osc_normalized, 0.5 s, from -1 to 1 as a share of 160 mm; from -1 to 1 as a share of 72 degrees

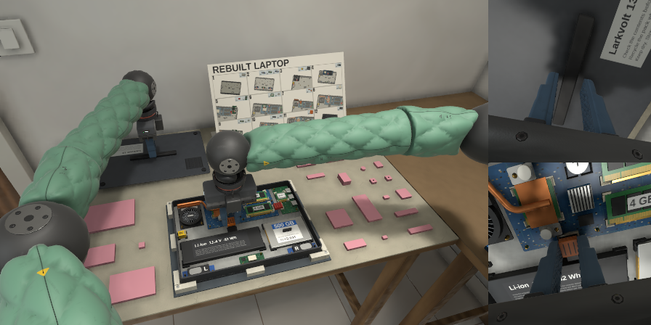R 743 161 41, 0 0 -100, -2 -100 0, 19. L 1064 333 36, -2 2 -100, 100 0 -2, 26. Camera 286 254 635, 72 -20 -66, -26 -97 1

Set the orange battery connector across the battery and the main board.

[0.002, 0.000, -0.035, 0.000, 0.000, 0.000, 0.81, -0.002, 0.000, -0.061, 0.000, 0.000, 0.000, 0.52]
